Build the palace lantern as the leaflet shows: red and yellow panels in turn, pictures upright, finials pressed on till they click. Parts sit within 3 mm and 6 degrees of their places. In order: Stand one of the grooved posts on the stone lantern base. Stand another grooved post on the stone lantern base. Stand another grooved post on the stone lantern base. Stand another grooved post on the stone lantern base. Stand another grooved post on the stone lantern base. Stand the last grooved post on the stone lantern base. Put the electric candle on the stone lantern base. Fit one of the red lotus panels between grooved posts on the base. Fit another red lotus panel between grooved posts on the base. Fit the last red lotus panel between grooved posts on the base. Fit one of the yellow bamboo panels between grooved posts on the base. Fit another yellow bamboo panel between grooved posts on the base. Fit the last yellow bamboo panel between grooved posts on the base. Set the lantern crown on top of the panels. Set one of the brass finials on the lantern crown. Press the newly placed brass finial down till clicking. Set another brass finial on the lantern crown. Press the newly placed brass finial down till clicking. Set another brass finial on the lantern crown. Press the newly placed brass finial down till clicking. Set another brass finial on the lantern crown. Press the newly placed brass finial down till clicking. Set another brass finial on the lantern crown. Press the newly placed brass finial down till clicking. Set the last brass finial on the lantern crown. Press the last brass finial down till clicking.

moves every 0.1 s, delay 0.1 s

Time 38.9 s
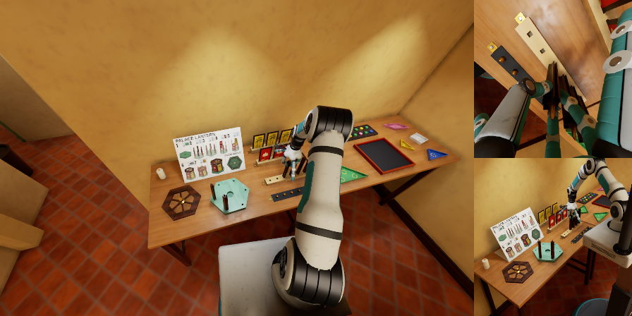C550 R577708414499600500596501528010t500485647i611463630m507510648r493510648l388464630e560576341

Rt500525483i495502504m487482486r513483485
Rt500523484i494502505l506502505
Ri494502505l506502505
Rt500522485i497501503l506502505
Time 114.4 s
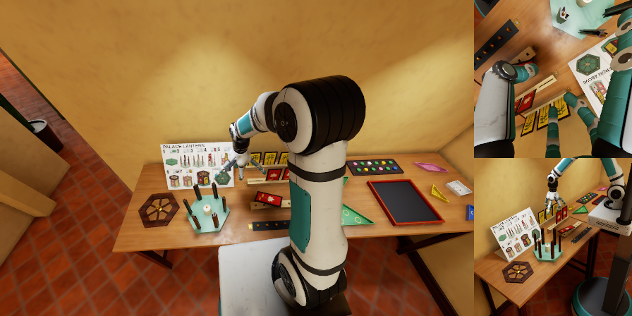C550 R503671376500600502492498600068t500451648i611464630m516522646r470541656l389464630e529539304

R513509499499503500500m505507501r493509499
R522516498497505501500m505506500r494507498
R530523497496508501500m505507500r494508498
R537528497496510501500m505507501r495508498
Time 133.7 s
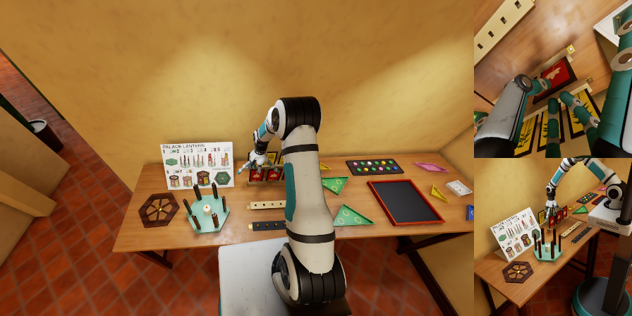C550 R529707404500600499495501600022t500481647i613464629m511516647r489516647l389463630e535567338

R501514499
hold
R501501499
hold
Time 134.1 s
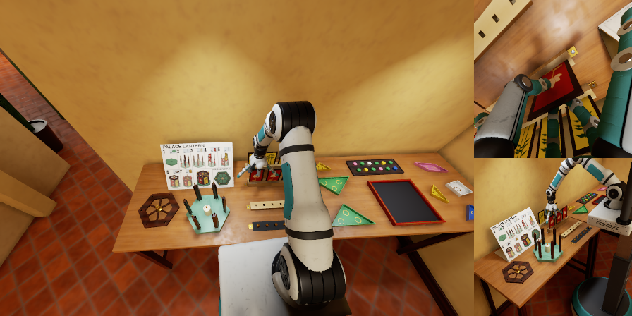C550 R529714403501600499495501600022t500481647i613464629m511516647r489516647l389463630e535571340

hold
Rt500504500m498497500r502496500
Rt500505500m497495500r503495500
Rt500505500r503495500
Rt500505500m497495500r504495500
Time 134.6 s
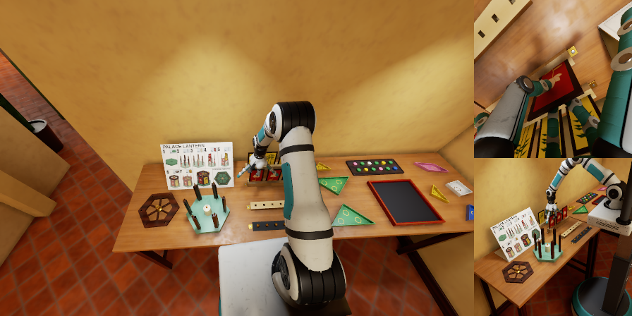C550 R529714404501600500495500600017t500484647i613464629m510514647r490513647l389463630e535571340

Rt500505500m496495500r504495500
Rt500505499m496495499r504495499
Rt500506499m495494500r505493501
Rt500501499m495494501
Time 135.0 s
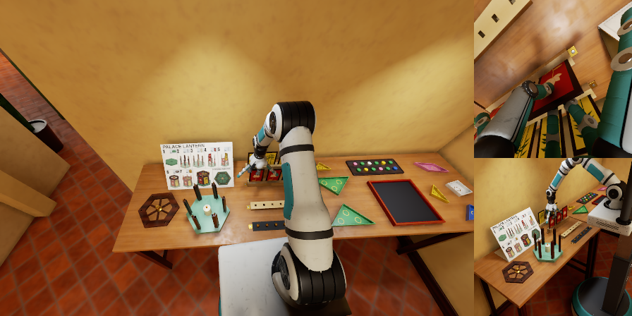C550 R529714404501600500495500600005t500490647i613464629m507509648r493508648l389463630e535571340

Rt500508495i498500502m494493494r506492493l500501500
Rt500516489i496501504m490487487r511486486l503501503
Rt500522485i494502505m487484483r514483482l506502505
Rt500520486i494502505m488485485r513484484l506502505
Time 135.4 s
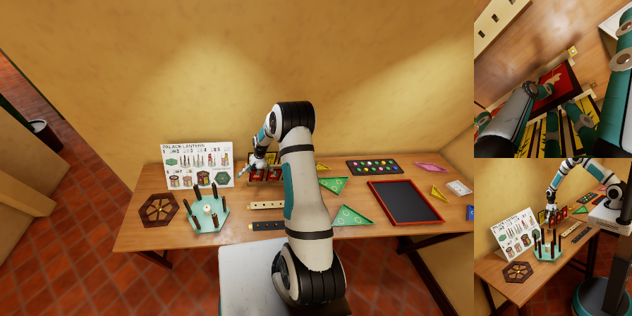C550 R529714404501600500495500600001t500491646i611464630m506506648r494506649l391465632e535571340

Rt500519487i494502505m487484486r513483485l506502505
Ri494502505l506502505
Ri494502504
Ri494502504
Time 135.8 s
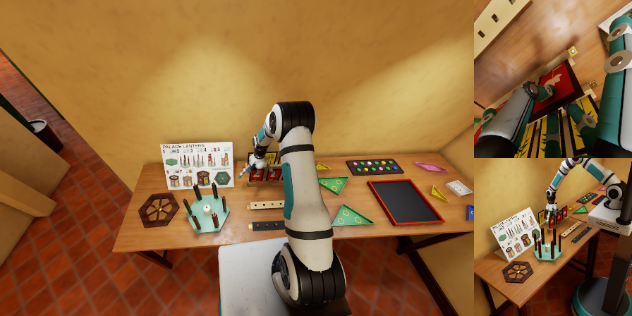C550 R529714404501600500495500600001t500493645i604466636m506507647r494507648l397467638e535571340

Ri494502504
R501496499i493502504r513483486
R501490499i493502504
R501480499
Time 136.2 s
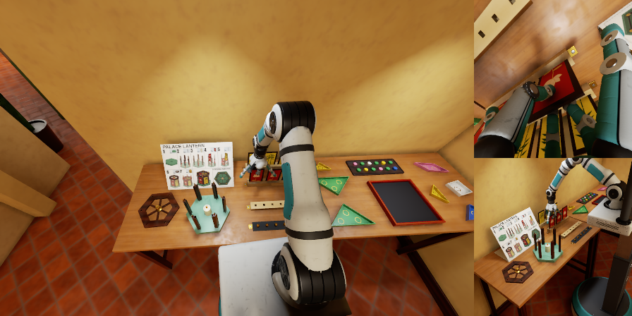C550 R529713403501600500495500600001t500493645i597469641m506507647r494507648l400468640e535571340

R501470499i495501502
R500464499
R500464499
R501473499
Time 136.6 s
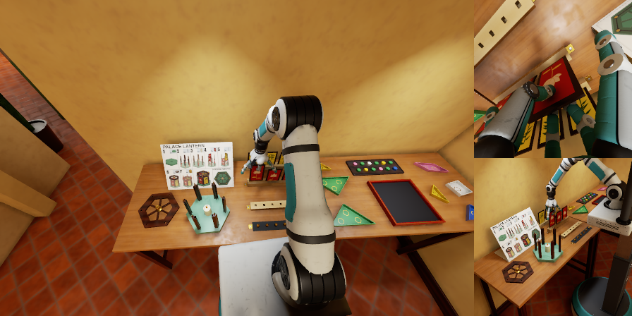C550 R529702404500600500495500600001t500493645i590470645m506507647r494507648l400468640e535564335

R501487499
hold
hold
R492490490
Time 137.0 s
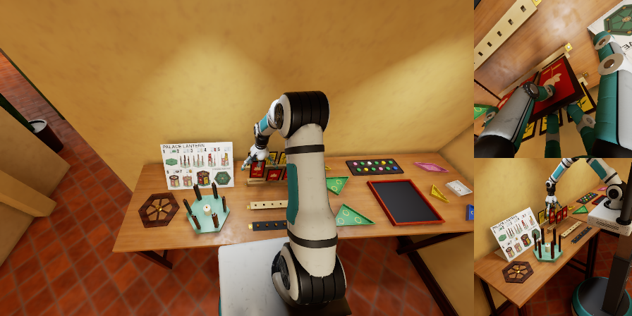C550 R529695404500600500495500600001t500493645i589470645m506507647r494507648l400468640e536560332

R482481479
R475475471501499500500
R472473468
R471471468
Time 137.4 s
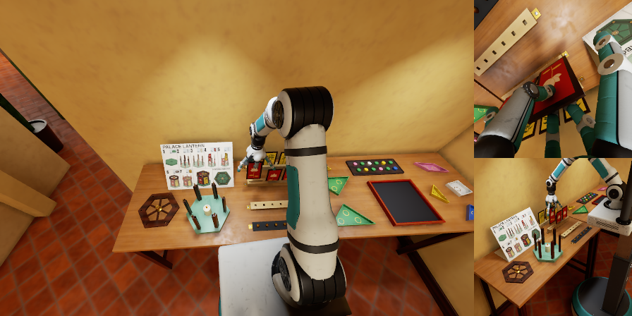C550 R522689396501600500494500600001t500493645i589470645m506507647r494507648l400468640e533553325

R471471468500499501500
R471472467
R471472467
R471472467500500500500
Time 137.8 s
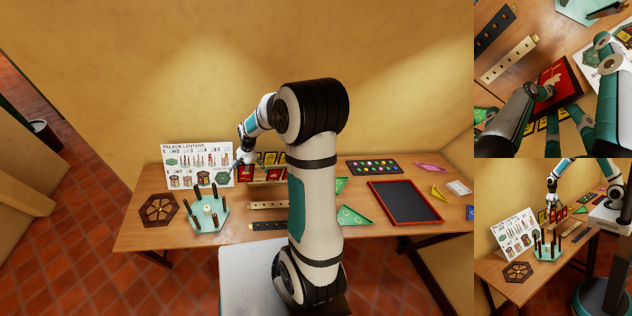C550 R509677382500600501493499600001t500493645i589470645m506507647r494507648l400468640e529543311

R471471468
R471471467500499500500
R471473467t500519487i500501500r513484487
R470478466500499501500
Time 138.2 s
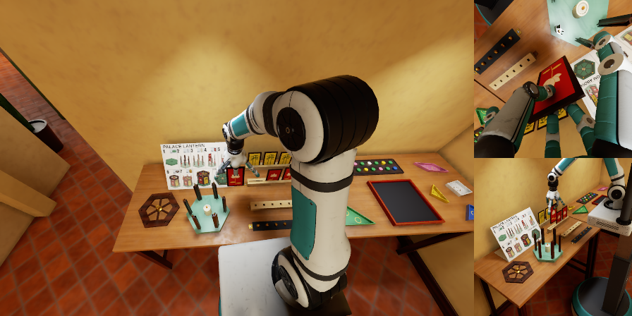C550 R496664368501600502493498600001t500493645i589470645m506507647r494507648l400468640e529536296

R468485464500499501500
R466492463
R465497462500499500500
R465499462501499501500
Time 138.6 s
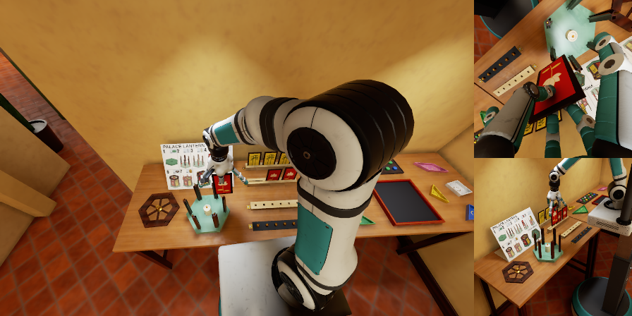C550 R481658353501600503491497600001t500494645i589471645m506507647r494507648l400468640e528533286

R466499463
R471499467
R476500472
R481500479500499500500
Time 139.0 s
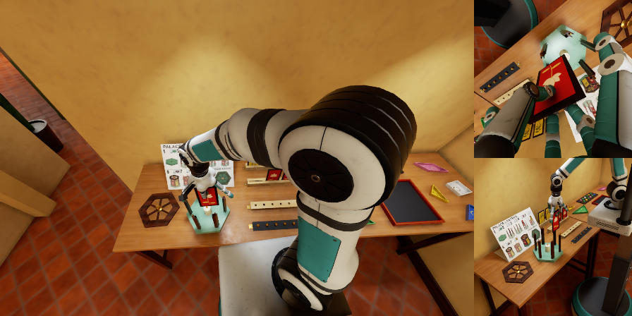C550 R467658338500600505491495599001t500494645i589471645m506507647r494507648l400468640e527532281

R487500485
R494500492
R499500497
hold
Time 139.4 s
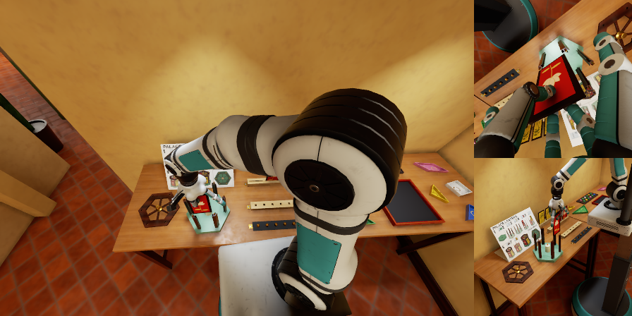C550 R461658331501600505490495599001t500494645i589471645m506507647r494507648l400468640e525532280

hold
R501506502500500501500
R501513504
R501518503
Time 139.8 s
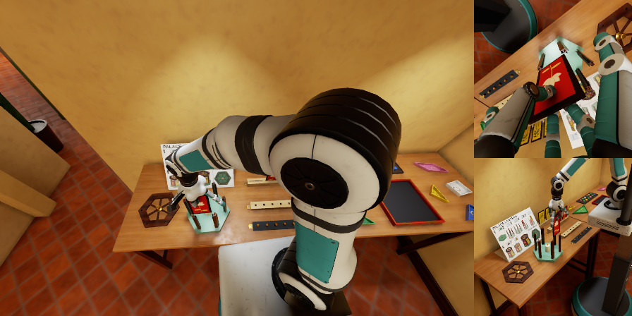C550 R460660331500600505490495599001t500494645i589471645m506507647r494507648l400468640e524533280

R501520501
R501519500
R502516499
R502516499
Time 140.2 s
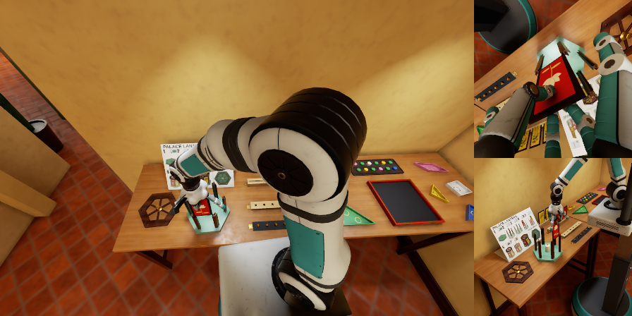C550 R460669332500600505490495599001t500494645i589471645m506507647r494507648l400468640e519535284

R502516499
R501510499
hold
hold
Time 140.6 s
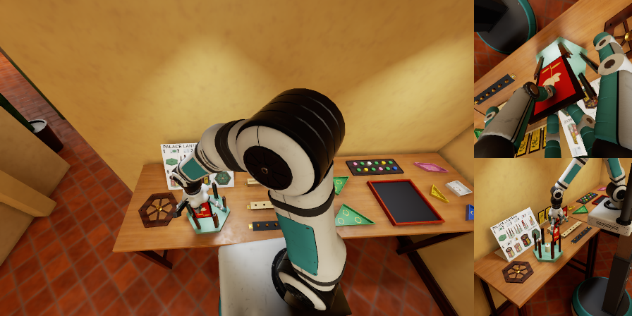C550 R460674332500600505490495599001t500494645i589471645m506507647r494507648l400468640e516536287

hold
R501516499
R501532499
R501537498
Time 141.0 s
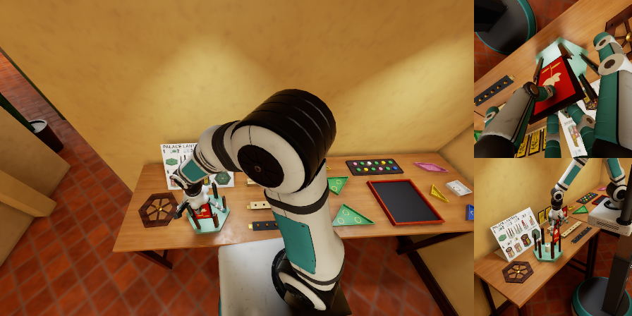C550 R460679332500600505490495599001t500494645i589471645m506507647r494507648l400468640e514537288

R501534498
R502531498
R502528498
R502525498
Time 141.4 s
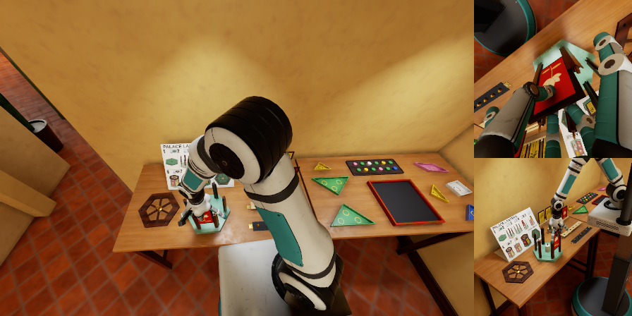C550 R461694331500600505490495599001t500494645i589471645m506508647r494507648l400468640e504544295

R502523498
R501521499
R501519499
R501516499t500519486m487483486r513485487
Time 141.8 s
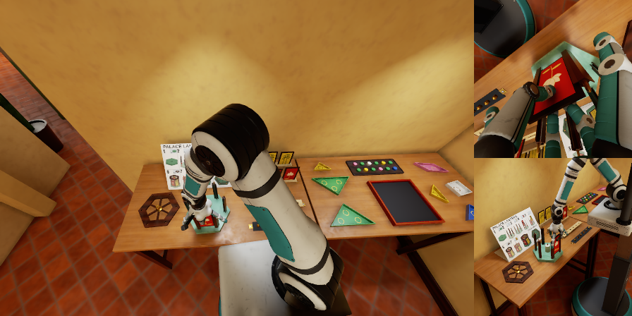C550 R461704331500600505490495599001t500494645i589471645m506507647r494507648l400468640e498550300

R501513499
R502507498
hold
hold
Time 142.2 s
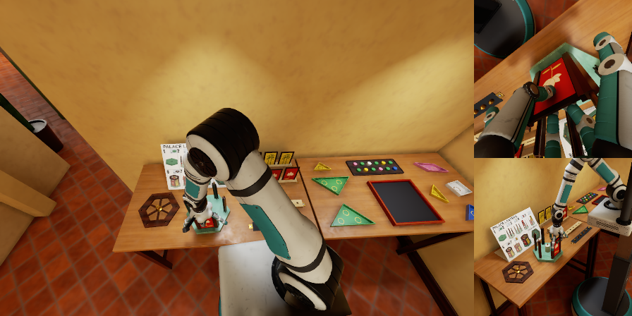C550 R461709330500600505490495599001t500494645i589471645m506508647r494508648l400468640e495553302

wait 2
R501499500t500515490m490486490r510488491
Rt500505497m496495497r504496497
Rt500499500m500500499r500501500
R501499499m500500499
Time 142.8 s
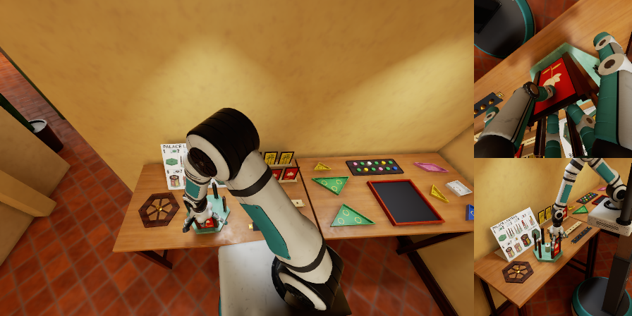C550 R461709331500600505490495599002t500493645i589471645m506508648r494508648l400468640e495553303

Rt500499499m500500499r500500499
R501499499m500500499r500500499
Rt500497500i502499499m501502500r499502500l499500499
Rt500492500i509497495m503505499r496505499l495498496
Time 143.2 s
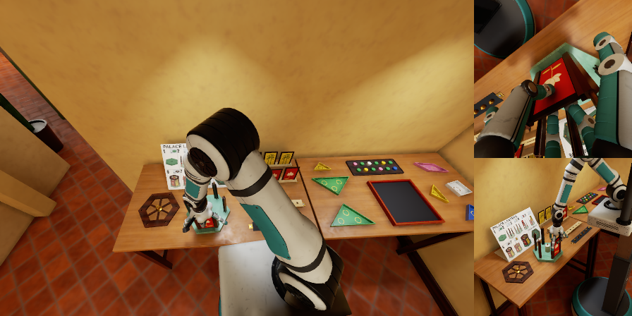C550 R461709330500600505490495599006t500491645i589471645m507510647r493510648l400468640e495553302

Rt500489501i513496493m504506500r496506499l492497494
R501494499t500493502i513496492l491497493
R501486499i514495490l492498493
R501474499m501501500
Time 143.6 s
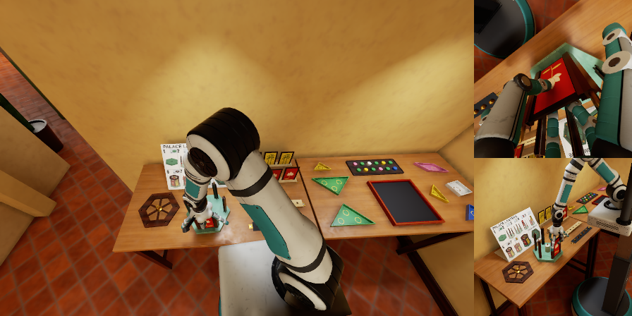C550 R461708330500600505490495599021t500481646i601468639m510515647r489515647l393465635e495553302

R502461499i507497494l496499496
R506457502i504499496l497499498
R513461508
R523473517l497499497
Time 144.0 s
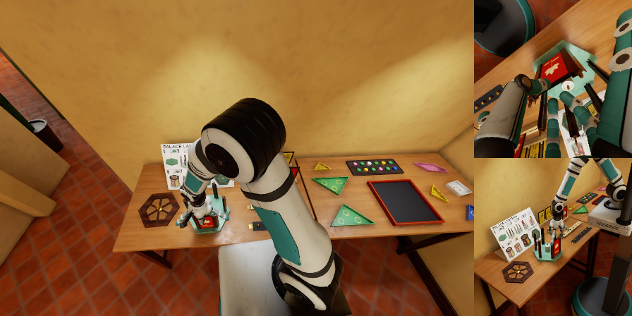C550 R462694331499600505490495599023t500481647i611464631m511516647r488516647l391465632e504544296

R533487525499501499500
R540497530
R543501533
R544502533500500500500i500500501
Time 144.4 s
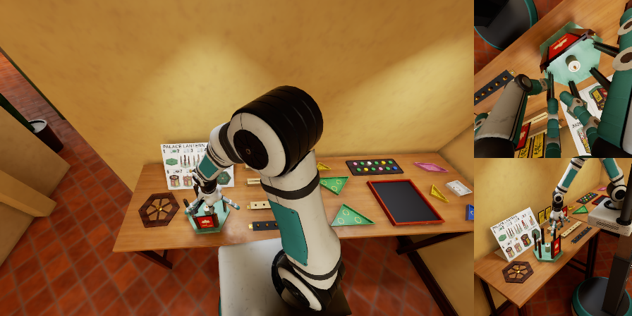C550 R474687341500600504491496599023t500481647i612464629m511516647r488516647l388464630e514540297

R544502532
R544501532500501499500i500499500
R544501532500501499500
R544502533
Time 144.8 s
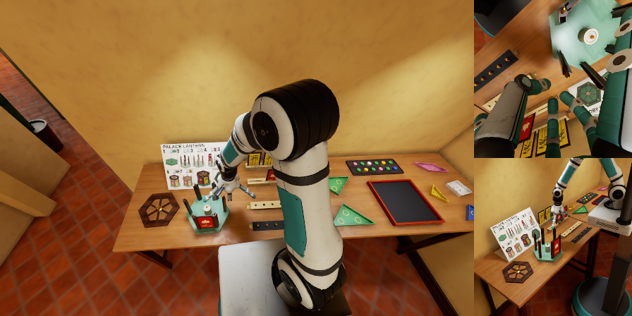C550 R493688355500600503491497600023t500481647i613463629m511516647r488516647l388464630e521541304

R544502533500500500500i502500498
R544502532
R544502532500501499500
R544501532
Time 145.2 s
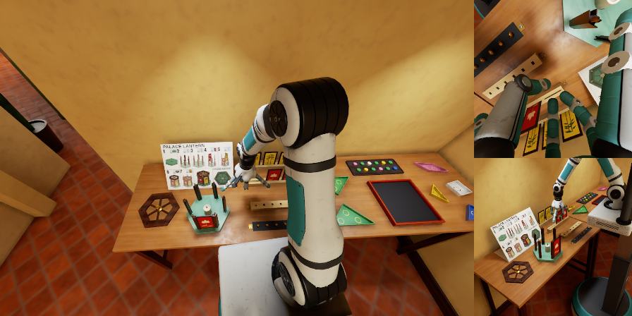C550 R511689370499600502491498600023t500481647i610464631m511516647r488516647l388464630e529543311

R543501532500501499500
R544502532
R544502532
R544501532500501500500
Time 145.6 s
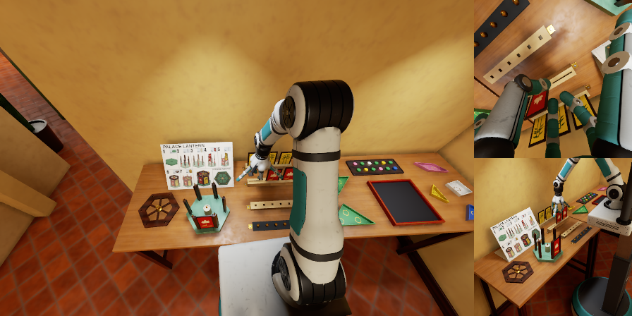C550 R530690384500600501493499600023t500481647i610464632m511516647r488516647l388464630e537548320

R543501532
R541505530500500499500
R537510527500500499500
R528521520
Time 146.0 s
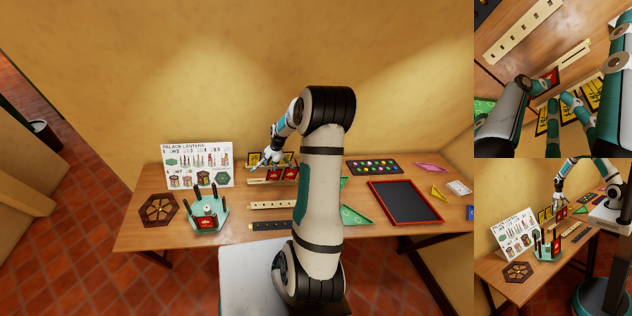C550 R548691399500600500493500600023t500481647i610464632m511516647r488516647l388464630e545555328

R515534510
R505539503
R501534500
R500526499
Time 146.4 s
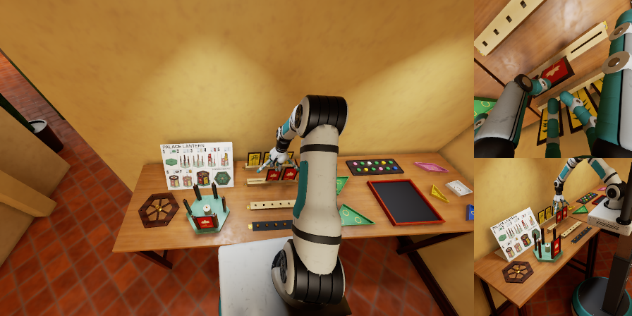C550 R556704404500600500493500600023t500481647i610464632m511516647r488516647l388464630e549566337

R500519498500500500500
R500511498
R500504499
hold
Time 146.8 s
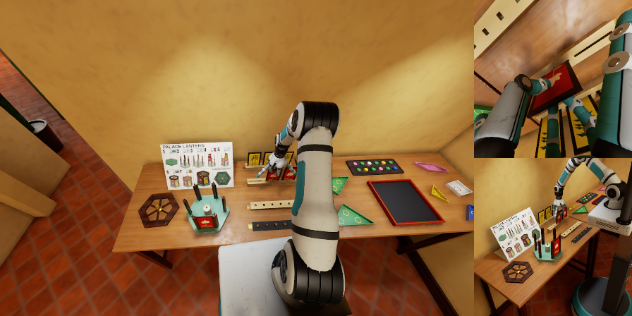C550 R556714404500600500493500600023t500481647i610464632m511516647r488516647l388464630e549571341

hold
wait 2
Rt500504500m498497500r503496500
Rt500506500m497495500r504495500
Rt500506500m497495500r504495500
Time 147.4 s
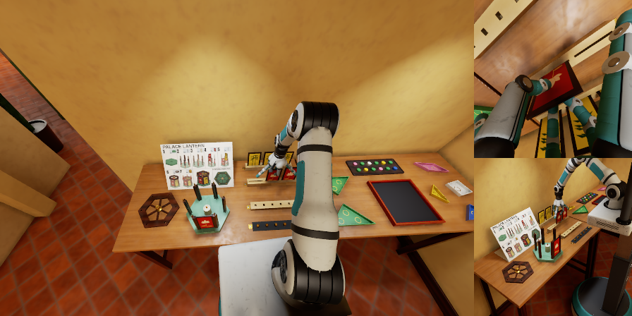C550 R556714405500600500493500600019t500483647i610464632m510515647r489514647l388464630e549572341

Rt500506499m496495499r504494499
Rt500506499m496495499r504494499
Rt500505500m496495500r504495499
Rt500504501m497496500r505494502
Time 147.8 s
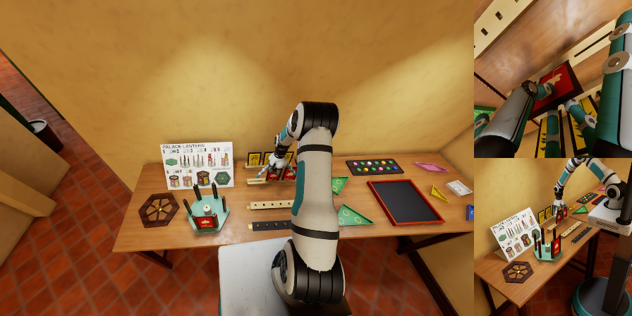C550 R556714405500600500493500600005t500490647i610464632m507509647r493508648l388464630e549572341

Rt500501500m497497500r502498499
Rt500508494i501500499m494493494r506492493l502500502
Rt500517488i498500501m490488489r511486486l506502505
Rt500522484i495501504m488484485r513483484
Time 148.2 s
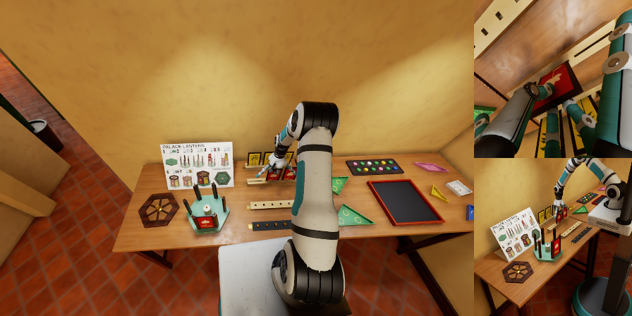C550 R556714405500600500493500600002t500491647i610465632m506507647r494507648l388464630e549572341

Rt500520485i495502504m488485487l506502505
Rt500520486i496501503r513484486l506502505
Ri498501502l506502505
Ri499500501l506502504
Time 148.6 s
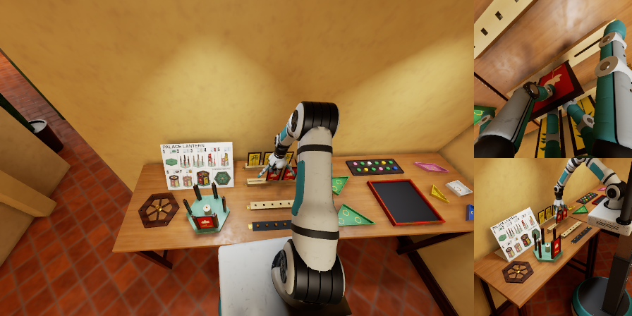C550 R556714405500600500493500600001t500492646i600467640m506507646r494507647l396466637e549572341

Rl505502504
hold
R501496499t500520486l504501502
R501490499l500499500
